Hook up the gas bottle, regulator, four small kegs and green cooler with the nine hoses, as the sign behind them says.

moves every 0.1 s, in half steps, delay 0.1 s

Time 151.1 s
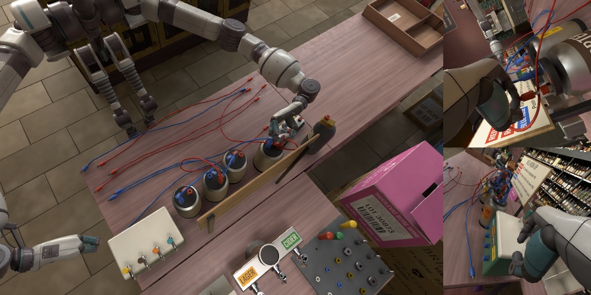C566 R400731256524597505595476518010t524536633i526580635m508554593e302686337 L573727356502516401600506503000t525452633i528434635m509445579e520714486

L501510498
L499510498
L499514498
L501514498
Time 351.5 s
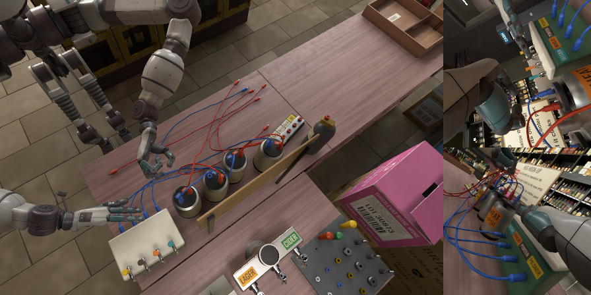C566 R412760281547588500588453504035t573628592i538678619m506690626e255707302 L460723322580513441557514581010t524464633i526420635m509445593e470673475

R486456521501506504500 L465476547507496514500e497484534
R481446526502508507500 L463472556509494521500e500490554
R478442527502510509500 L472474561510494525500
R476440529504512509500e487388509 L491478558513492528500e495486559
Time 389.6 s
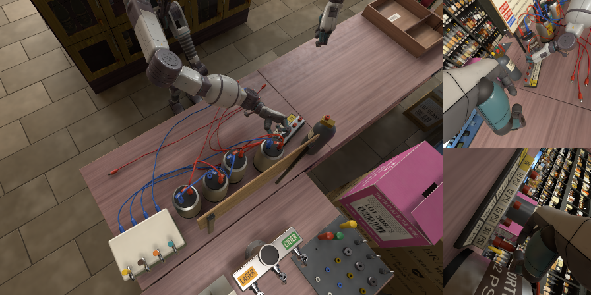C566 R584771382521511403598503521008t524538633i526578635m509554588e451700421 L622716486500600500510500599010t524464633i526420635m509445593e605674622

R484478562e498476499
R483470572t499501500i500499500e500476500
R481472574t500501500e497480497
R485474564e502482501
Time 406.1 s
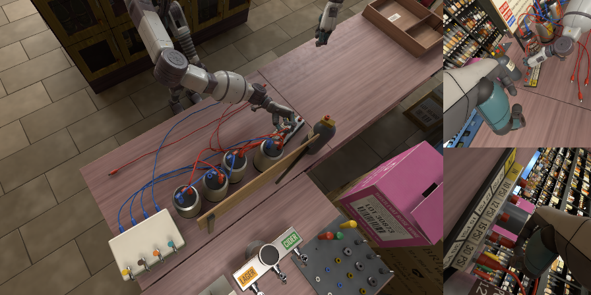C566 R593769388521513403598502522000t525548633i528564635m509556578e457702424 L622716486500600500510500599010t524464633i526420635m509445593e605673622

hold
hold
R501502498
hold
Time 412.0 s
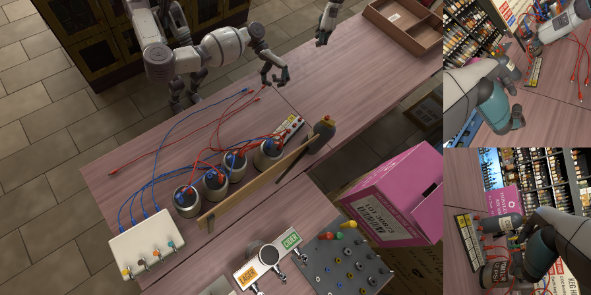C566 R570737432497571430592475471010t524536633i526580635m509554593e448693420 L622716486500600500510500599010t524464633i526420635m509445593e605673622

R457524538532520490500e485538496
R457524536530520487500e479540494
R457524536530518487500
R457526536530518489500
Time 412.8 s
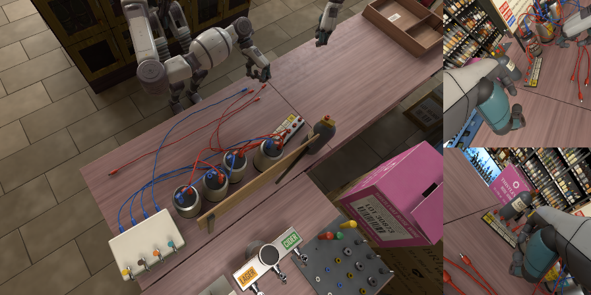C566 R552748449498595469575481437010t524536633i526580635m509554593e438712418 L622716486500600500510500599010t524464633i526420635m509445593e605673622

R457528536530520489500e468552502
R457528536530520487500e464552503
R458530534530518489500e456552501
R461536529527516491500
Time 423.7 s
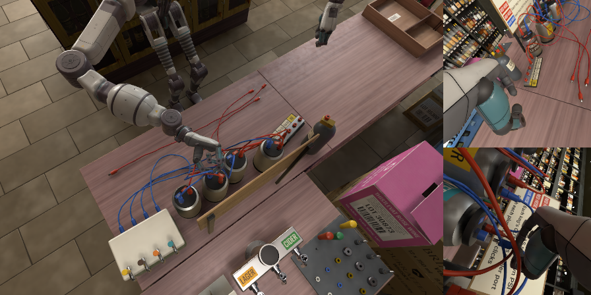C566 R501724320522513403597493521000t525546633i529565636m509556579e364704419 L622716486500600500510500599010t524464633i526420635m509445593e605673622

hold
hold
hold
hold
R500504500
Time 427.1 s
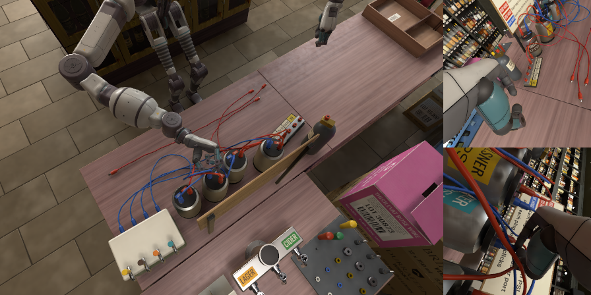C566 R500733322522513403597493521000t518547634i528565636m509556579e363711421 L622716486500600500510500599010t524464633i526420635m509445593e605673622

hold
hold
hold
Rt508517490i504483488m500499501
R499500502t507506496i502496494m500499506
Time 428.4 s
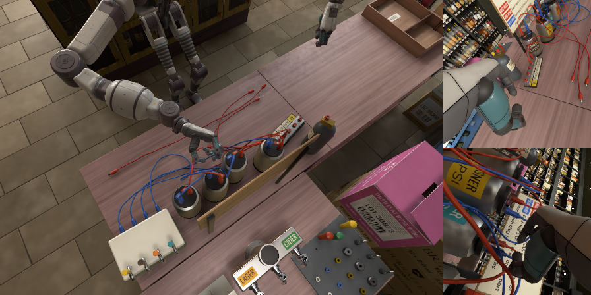C566 R497728337522512403597494521010t525536633i526580635m509554593e354706424 L622716486500600500510500599010t524464633i526420635m509445593e605673622

R485472564
R487480548
R493492525
hold
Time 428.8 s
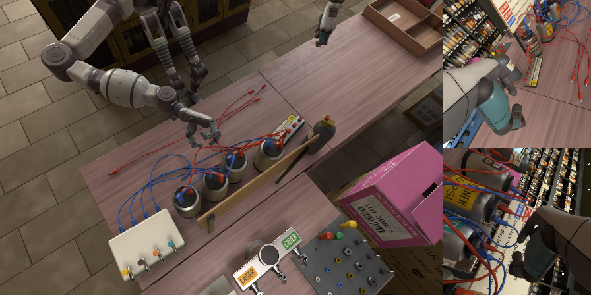C566 R494724347522512403597494521010t525537633i526580635m509554593e349703426 L622716486500600500510500599010t524464633i526420635m509445593e605673622

hold
hold
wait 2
R499498502
hold
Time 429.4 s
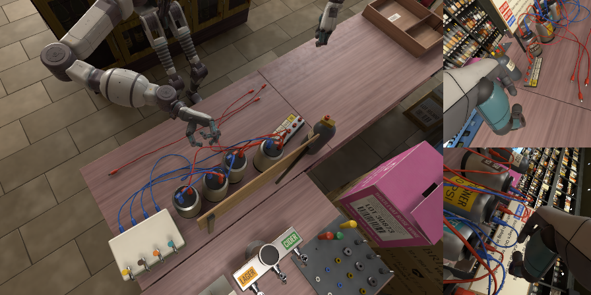C566 R494724347522513403597494521010t525537633i526580635m509554593e349703426 L622716486500600500510500599010t524464633i526420635m509445593e605673622

hold
R502500501
hold
hold
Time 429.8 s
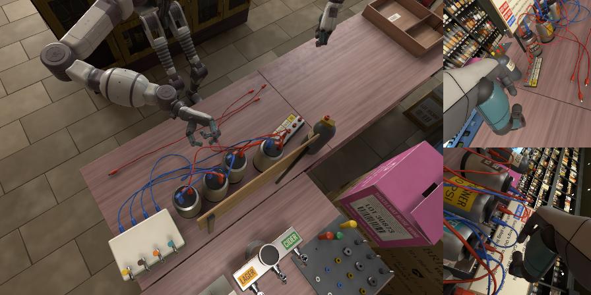C566 R494723347522513403597494521010t525537633i526580635m509554593e349702426 L622716486500600500510500599010t524464633i526420635m509445593e605673622

R504496509502502499500
R510490519507504496500
R519480538514508493500
R525472556522512493500
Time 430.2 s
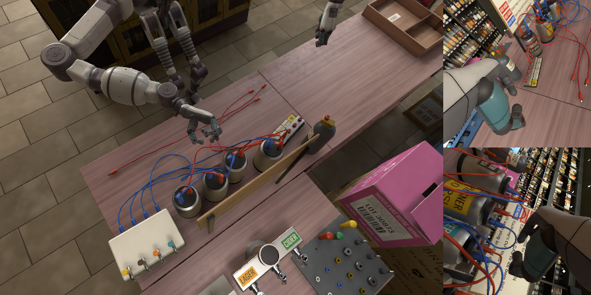C566 R496722350520515403598491519010t525537633i526580635m509554593e349702426 L622716486500600500510500599010t524464633i526420635m509445593e605673622

R533466573527516491500
R536462582532518490500e540476480
R539468587534518490500e552476476
R540478585534520490500e560482474
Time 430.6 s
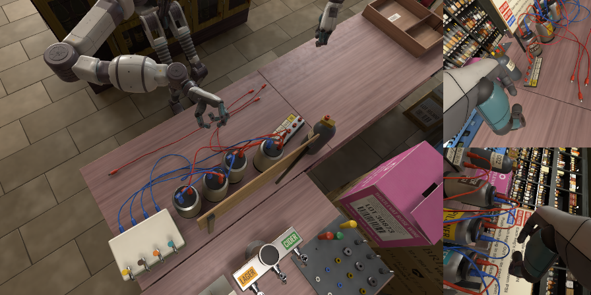C566 R503715368511536407598480503010t525537633i526580635m509554593e358697421 L622716486500600500510500599010t524464633i526420635m509445593e605673622

R540502585534520490500e569494475
R538516582534520488500e568502476
R538528582534518488500e570510479
R538534582532518488500e575514480
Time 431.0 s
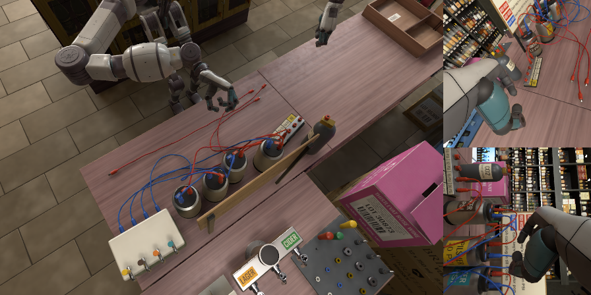C566 R511718386503557418595473484010t525537633i526580635m509554593e372697416 L622716486500600500510500599010t524464633i526420635m509445593e605673622

R538536582532520490500e579516481
R536536582534520490500e578518485
R537534580534518488500e575520491
R537538580534518488500e574524493
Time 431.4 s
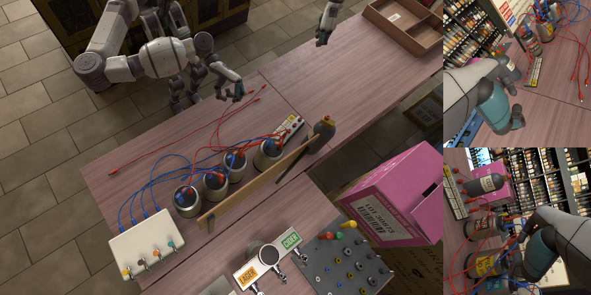C566 R518725401498573432590471467010t525537633i526580635m509554593e384700414 L622716486500600500510500599010t524464633i526420635m509445593e605673622

R537542580534518490500e576528493
R537540580532518490500e575530497
R537538580532520490500e571534498
R535536579532520488500e569536504
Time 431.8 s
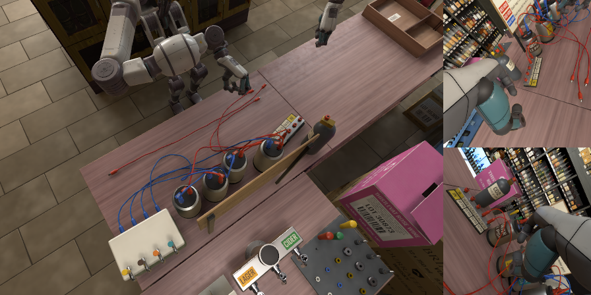C566 R527735421498588453581474447010t525537633i526580635m509554593e403707412 L622716486500600500510500599010t524464633i526420635m509445593e605673622

R535542579534518488500e564542507
R536540578534518488500
R534546577534518490500
R534546575532518490500
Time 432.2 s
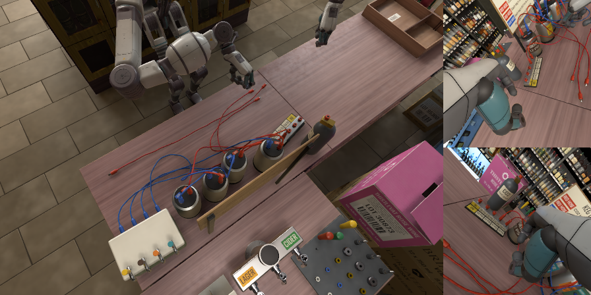C566 R534743437501596474572481433010t525537633i526580635m509554593e413714414 L622716486500600500510500599010t524464633i526420635m509445593e605673622

R534548575532518488500e549554519
R532550575532518488500
R528554567530516489500
R524560558527514493500
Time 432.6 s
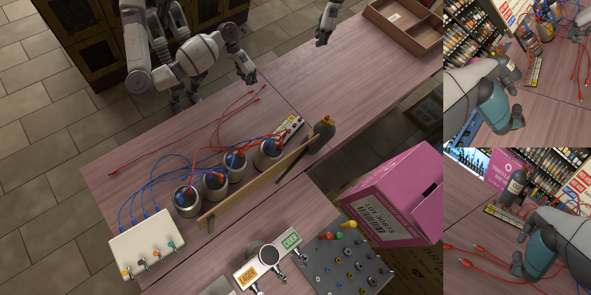C566 R541754453507600496561493421010t525537633i526580635m509554593e424726418 L622716486500600500510500599010t524464633i526420635m509445593e605673622

R518570542518510494500
R511578528512506495500e497552520
R505578514e486542515
R501570502e482532512
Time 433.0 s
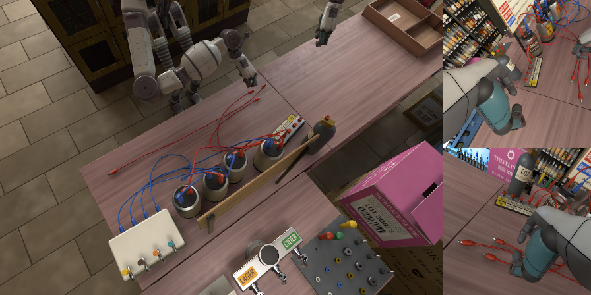C566 R545769462511599507555500417010t525537633i526580635m509554593e427739423 L622716486500600500510500599010t524464633i526420635m509445593e605673622

R500554500e485524509
R500534500
R500516500
hold
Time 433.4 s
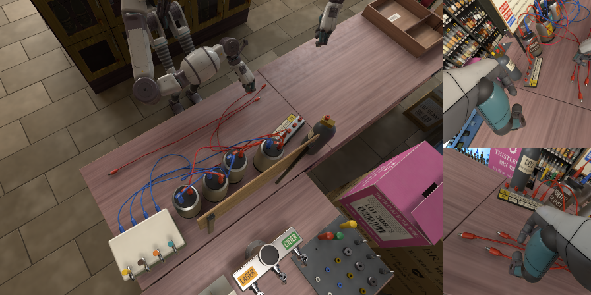C566 R545779462511599507555500417010t525537633i526580635m509554593e424744425 L622716486500600500510500599010t524464633i526420635m509445593e605673622

hold
hold
R500506500
R503514503499500498500
R505528505497500497500
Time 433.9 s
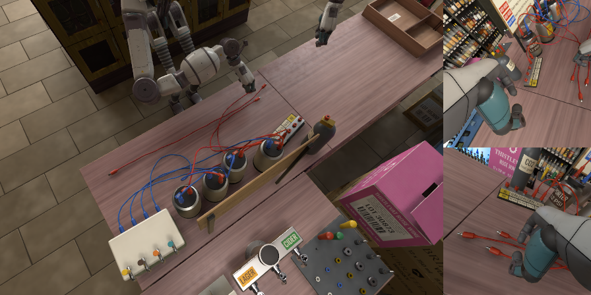C566 R545780462511599507555500417010t525537633i526580635m509554593e424745425 L622716486500600500510500599010t524464633i526420635m509445593e605673622

R508540508497500497500
R508548510495502495500e501522511
R507550512495500495500
R506546508495500497500
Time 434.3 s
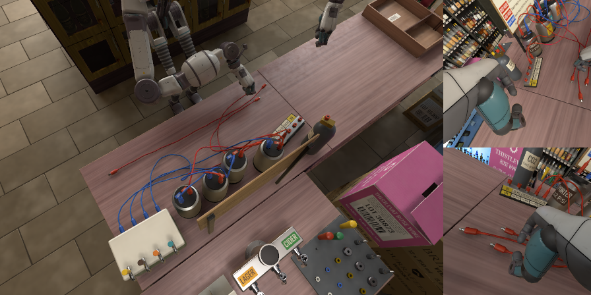C566 R547788464514599504555495416010t525537633i526580635m509554593e424749427 L622716486500600500510500599010t524464633i526420635m509445593e605673622

R505538505
R501528502
R500522500501500498500
R500514500
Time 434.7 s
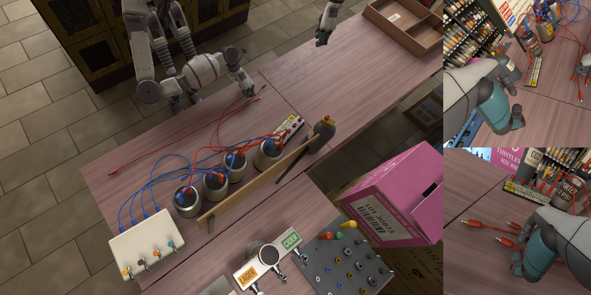C566 R547796464515599502555493417010t525537633i526580635m509554593e424753429 L622716486500600500510500599010t524464633i526420635m509445593e605673622

R500508500
R500504500
R500502500
hold
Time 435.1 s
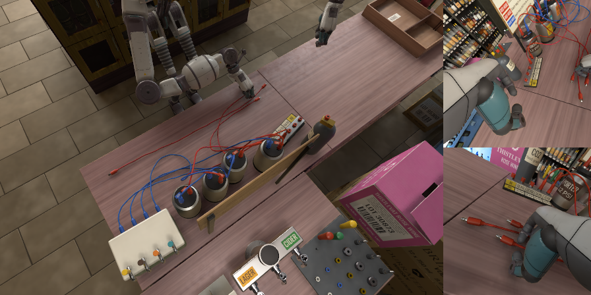C566 R547798464516599502555493417010t525537633i526580635m509554593e423754430 L622716486500600500510500599010t524464633i526420635m509445593e605673622

hold
Rt499502500i500497500
Rt499504500i500495500
Rt500503500
Rt500503500i500495500
Rt500502500i500495500
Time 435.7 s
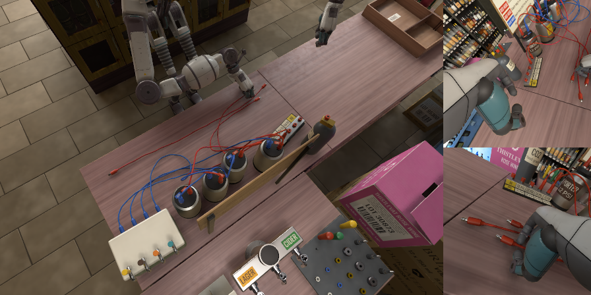C566 R547798464516599502555493417005t524539633i526576635m509554593e423755430 L622716486500600500510500599010t524464633i526420635m509445593e605673622

Rt500503500i500495500
Rt500503500i500495500
Rt500504500i500495500
Rt500504500i500495500
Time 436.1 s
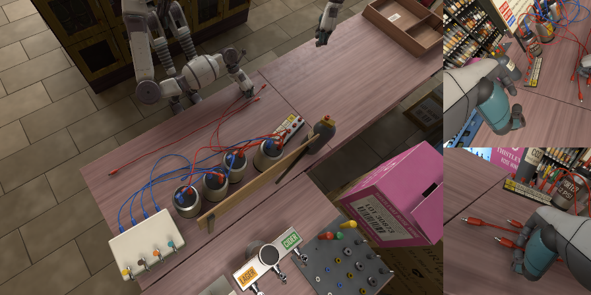C566 R547798464516599502555493417000t524543633i527570635m509554593e423755430 L622716486500600500510500599010t524464633i526420635m509445593e605673622

Rt500504500i500495500
R500498500t500504500i501495499
R500496500t500505499i501495498
R500490500t501504497i501495497e503488495
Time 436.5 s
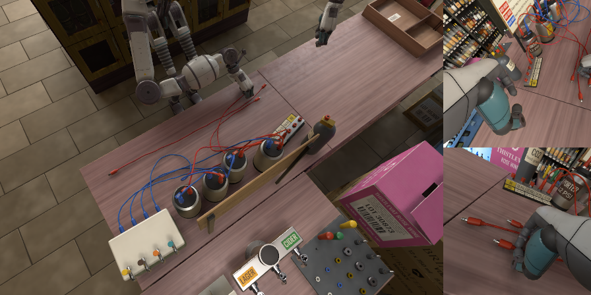C566 R547797464516599502555493417000t524545634i528566637m509554593e423754430 L622716486500600500510500599010t524464633i526420635m509445593e605673622

R500480500t502512493i503488492m500500497
R499466498t503518490i504482488m500499496
R495456497499500502500t503520489i504481487m500500496
R493448496t502516492i503485490m500500496
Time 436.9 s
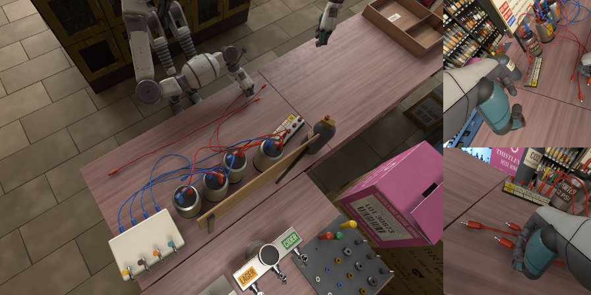C566 R547792464516599502555493417000t524546633i528565636m509554589e424751428 L622716486500600500510500599010t524464633i526420635m509445593e605673622

R491444496t501512494i502488493m500500496e504472485
R493450494t501509495i502490494m500500496e502472486
R495466495m500500496e501480490
R497482497m500500496
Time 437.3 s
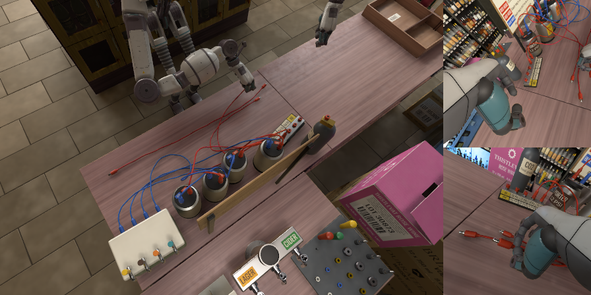C566 R546782463515599502555493417000t527547634i532565636m509554585e424747426 L622716486500600500510500599010t524464633i526420635m509445593e605673622

Rm500500496
R500498500m500501497
Rt500510495m500501498
Ri499490493m500501499
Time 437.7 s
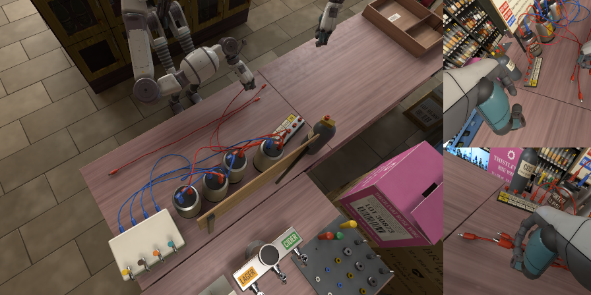C566 R545780463515599502555493417000t526547633i531565636m509555580e424746425 L622716486500600500510500599010t524464633i526420635m509445593e605673622

R502494499498498501500t500511494i499489493m500501499
R505486497493496502500
R512470493489494503500t501512494i501488492
R520452489482490506500
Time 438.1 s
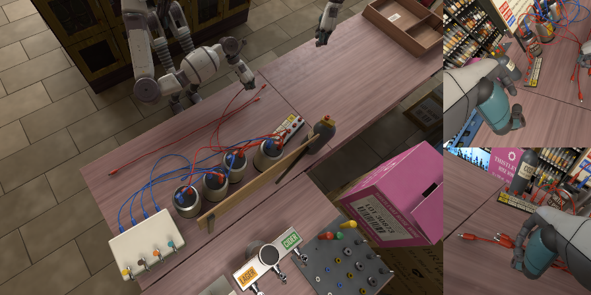C566 R546778462514599499556491418000t525547633i529565636m509556579e426744425 L622716486500600500510500599010t524464633i526420635m509445593e605673622

R527434484477488510500i502487492e549440486
R531424483470484513500t501509496i502490494e556424484
R534416482468484512500t501510495i502489493e557418486
R534414480468484512500t501509496i502490494e553418489
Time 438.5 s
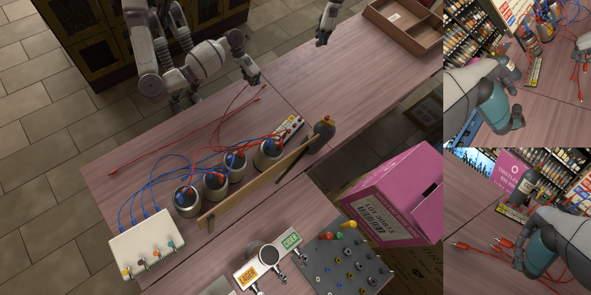C566 R551764458508598482565482427000t524547634i528566637m509556578e437729422 L622716486500600500510500599010t524464633i526420635m509445593e605673622

R535414478468482512500e547418494
R537418477467482514500e541418494
R542424474468482512500e541422500
R547436469468482512500e538428504
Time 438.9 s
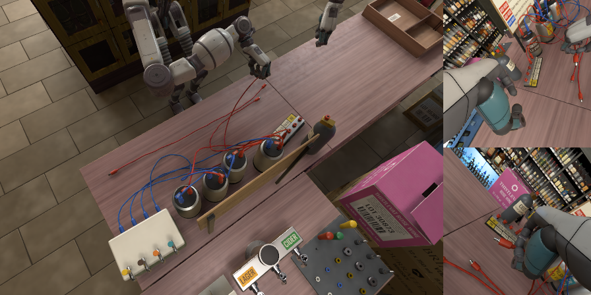C566 R558748453503593464575474439000t524547634i528566637m509556578e444717421 L622716486500600500510500599010t524464633i526420635m509445593e605673622

R556448461468482512500t502511494i503488492e532436504
R564458453468482512500t502513493i503486491e530440506
R569468450468482512500t502515492i503485490e532448511
R571472448466482512500t503517491i504483489e532454512
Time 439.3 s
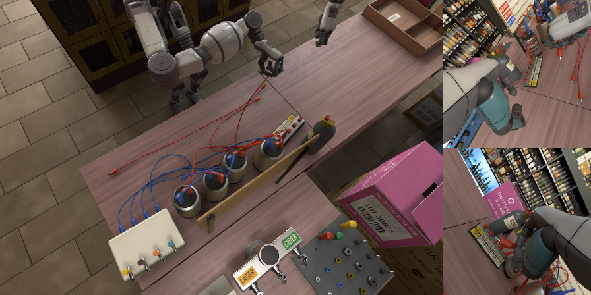C566 R571735443500581441585470458000t524547633i528565637m509556578e453700422 L622716486500600500510500599010t524464633i526420635m509445593e605673622

R571472448466482510500t503518490i504482487e526460511
R571474448468482510500t503519489i504481486e528464513
R572480446468482510500e526468513
R572486446468480512500e524474512
